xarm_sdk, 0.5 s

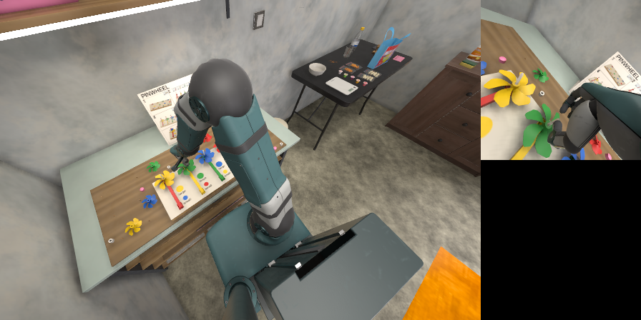R 504 173 96, 0 -1 -100, 94 34 0, 10, tips 18 29 107, 18 64 108, 6 44 70. Base. Camera 1 138 752, 48 -27 -84, -49 -87 0
arm.set_servo_cartesian([503.5, 173.5, 96.4, 179.9, 0.4, 110.1])
arm.set_gripper_position(86)
arm.move_thumb(17.8, 29.1, 106.7)
arm.move_index(18.2, 64.0, 107.9)
arm.move_middle(6.4, 43.7, 69.7)
base.move(0.0, 0.0, 0.0)

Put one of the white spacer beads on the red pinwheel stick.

arm.set_servo_cartesian([553.5, 225.2, 75.2, 182.6, 6.4, 123.1])
arm.move_thumb(17.7, 29.5, 106.6)
arm.move_index(17.6, 64.3, 107.8)
arm.move_middle(6.4, 43.7, 73.6)
